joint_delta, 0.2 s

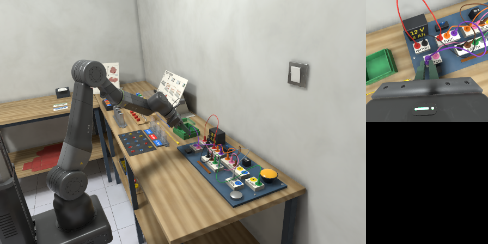R joints -20 32 90 -42 36 71, 662 79 916, 57 -21 -80, -35 -94 0, 10. Torso joints 314. Base. Camera 52 -1012 1483, 44 81 -38, 87 -49 -6

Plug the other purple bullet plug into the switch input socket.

R516536494477471519490 B500500500
